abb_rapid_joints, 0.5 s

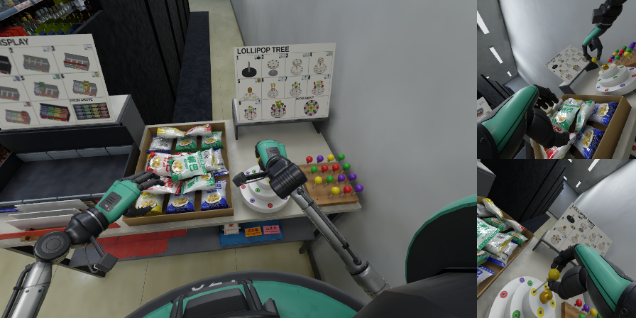R joints -11 17 -18 122 -21 -55 37, 449 -170 184, 38 -5 -92, 92 -8 38, 20, tips 15 31 124, 23 65 125, 6 66 125, -10 42 56, -22 42 51. L joints -26 23 4 121 75 -39 -58, 387 161 187, 43 -36 -82, -62 54 -57, 64, tips 15 -7 124, 21 -86 125, 4 -86 125, -12 -87 121, -27 -89 109. Torso joints 427. Base. Camera 77 -16 675, 62 -13 -77, -21 -98 0
T_ROB_R: MoveAbsJ [-11.4,17.1,-18.2,122.5,-20.5,-54.9,36.6], vmax, fine, tool0;
T_ROB_R: g_MoveTo 19.6;
T_ROB_R: Set_thumb [15.2,30.6,124.0];
T_ROB_R: Set_index [23.4,64.9,125.2];
T_ROB_R: Set_middle [6.4,65.6,124.6];
T_ROB_R: Set_ring [-10.5,42.4,55.7];
T_ROB_R: Set_little [-22.1,41.9,50.6];
T_ROB_L: MoveAbsJ [-25.7,22.7,4.0,121.0,75.4,-39.0,-58.0], vmax, fine, tool0;
T_ROB_L: g_MoveTo 63.8;
T_ROB_L: Set_thumb [14.9,-7.5,124.0];
T_ROB_L: Set_index [21.1,-86.1,125.4];
T_ROB_L: Set_middle [4.0,-86.4,125.3];
T_ROB_L: Set_ring [-12.3,-86.7,121.5];
T_ROB_L: Set_little [-27.4,-89.0,109.2];
Set_torso [426.9];
Set_base [0.0,0.0,0.0];

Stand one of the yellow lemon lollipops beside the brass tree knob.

T_ROB_R: MoveAbsJ [-11.8,16.9,-18.2,121.6,-21.4,-53.6,37.1], vmax, fine, tool0;
T_ROB_R: g_MoveTo 5.0;
T_ROB_R: Set_thumb [15.5,42.4,120.8];
T_ROB_R: Set_index [22.7,60.1,123.3];
T_ROB_R: Set_middle [6.2,59.3,122.3];
T_ROB_R: Set_ring [-10.7,42.6,55.5];
T_ROB_R: Set_little [-21.6,41.9,50.5];
T_ROB_L: g_MoveTo 63.3;
T_ROB_L: Set_thumb [15.5,-7.9,123.9];
T_ROB_L: Set_index [20.8,-86.8,125.4];
T_ROB_L: Set_middle [3.2,-86.5,125.3];
T_ROB_L: Set_ring [-12.3,-86.6,121.5];
Set_base [0.1,-0.1,0.0];
